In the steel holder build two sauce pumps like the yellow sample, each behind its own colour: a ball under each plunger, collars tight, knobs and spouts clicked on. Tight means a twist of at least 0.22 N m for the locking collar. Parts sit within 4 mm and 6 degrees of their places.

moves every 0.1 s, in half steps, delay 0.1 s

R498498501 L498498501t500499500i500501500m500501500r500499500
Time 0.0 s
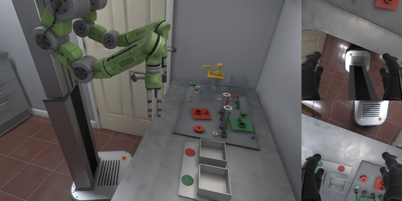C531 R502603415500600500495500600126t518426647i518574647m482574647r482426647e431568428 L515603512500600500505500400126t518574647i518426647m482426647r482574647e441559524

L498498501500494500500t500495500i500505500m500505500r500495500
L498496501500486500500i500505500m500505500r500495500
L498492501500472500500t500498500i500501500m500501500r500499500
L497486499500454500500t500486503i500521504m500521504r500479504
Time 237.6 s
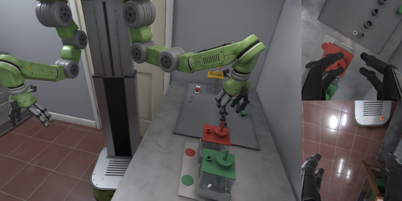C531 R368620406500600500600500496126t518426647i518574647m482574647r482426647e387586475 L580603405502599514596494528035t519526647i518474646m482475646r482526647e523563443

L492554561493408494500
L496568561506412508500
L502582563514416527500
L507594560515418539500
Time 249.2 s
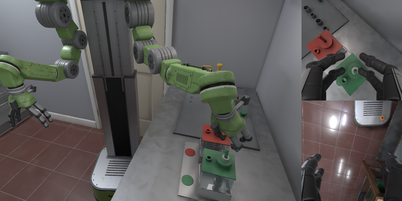C531 R368620406500600500600500496126t518426647i518574647m482574647r482426647e387586476 L567603360543587525548502412029t519523645i518478645m482478645r482523645e511555416

L546480613499552498500
L550478622499558498500
L551478624500560500500r500503501
L552480626502560499500
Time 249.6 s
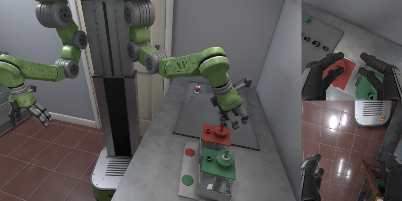C531 R368620406500600500600500496126t518426647i518574647m482574647r482426647e387586476 L578599384549587504508500400035t519526646i518475647m482475647r482525646e507565441

L554482625502560499500
L555482627502560499500
L555480627500560500500
L551480619500556500500
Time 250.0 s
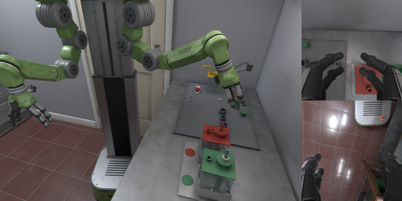C531 R368620406500600500600500496126t518426647i518574647m482574647r482426647e387586475 L588595406548587486470500404036t519526646i518474647m482474647r482526647e503569461

L547482606500550500500
L538488584502540499500
L525492557502528499500
L514494531500516500500
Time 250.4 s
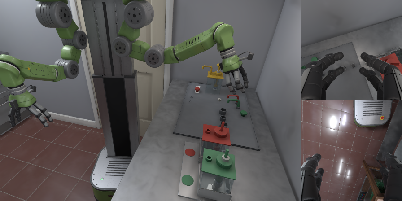C531 R368620406500600500600500496126t518426647i518574647m482574647r482426647e387586475 L599591428539587468437500422036t519526646i518474647m482474647r482526647e506567468

L503496512500506500500
hold
hold
hold
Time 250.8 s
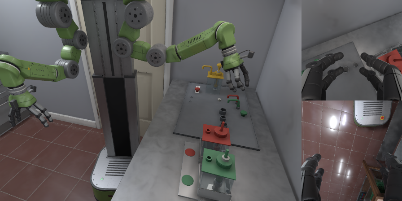C531 R368620406500600500600500496126t518426647i518574647m482574647r482426647e387586475 L600591431537587467433500425036t519526646i518474647m482474647r482526647e508566469

hold
L501500502
hold
L498500501
hold
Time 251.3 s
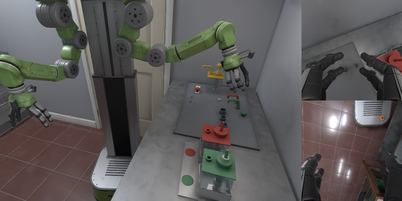C531 R368620406500600500600500496126t518426647i518574647m482574647r482426647e387586475 L600591431537587467433500425036t519526646i518474647m482474647r482526647e508566469

hold
B499500501
B492502508
B479506520
B463510535
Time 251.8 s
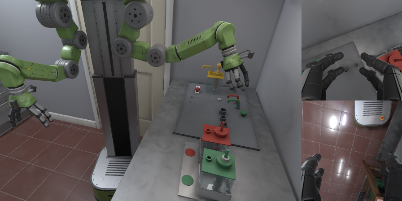C531 R368620406500600500600500496126t518426647i518574647m482574647r482426647e387586476 L600591431537587467434500425036t519526646i518474647m482474647r482526647e508566471

B451513547
B444515554
B442515555
B446514551
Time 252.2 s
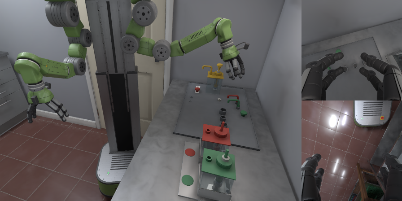C531 R382621415500600500600500507126t518426647i518574647m482574647r482426647e396585489 L610591464541587471442501419036t519526646i518474647m482474647r482526647e516566498

B454511543
B468508531
B484504516
hold
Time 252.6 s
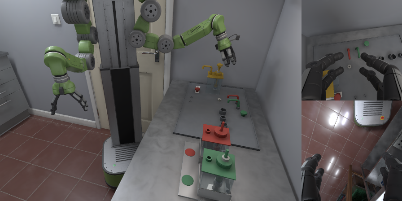C531 R401619431500600499598501520126t518426647i518574647m482574647r482426647e402586502 L620591511544587476454499411036t519526646i518474647m482474647r482526647e520566526

hold
hold
hold
hold
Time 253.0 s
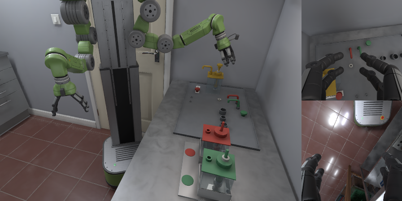C531 R402621430500600500598500522126t518426647i518574647m482574647r482426647e403586502 L620591513545587478455500411036t519526646i518474647m482474647r482526647e521566528

hold
L498498505
hold
hold
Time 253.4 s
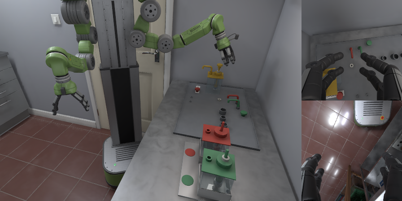C531 R402620431500600500598500522126t518426647i518574647m482574647r482426647e403586503 L620591515545587477455500411036t519526646i518474647m482474647r482526647e521566528

hold
R498502501 L498500501
R499508503e500510500 L499508503e500510500
R499520503e500522500 L497520503e500522500
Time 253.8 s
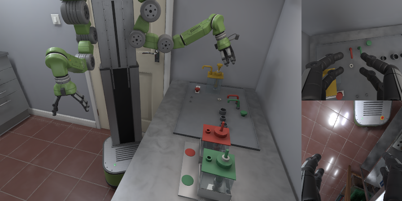C531 R402620431500600500598500522126t518426647i518574647m482574647r482426647e403586503 L620591514545587478455500411036t519526646i518474647m482474647r482526647e521566528

R498534501e500536500 L497534503e500536500
R498546501e500546500 L498546501e498544501
R498556501e501556502 L500556500e498552501
R498556501e500554500 L497554499e498552501
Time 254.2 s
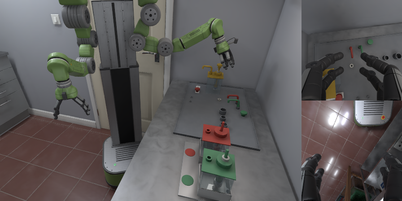C531 R402627431500600500598500522126t518426647i518574647m482574647r482426647e403592502 L620598515545587478455500411036t519526646i518474647m482474647r482526647e521573528

R498550501e500550500 L498548501e500548500
R498546501e500546500 L498544501e500546500
R498542501e500544500 L499542503e500546500
R498544501e500544500 L498542501e500544500
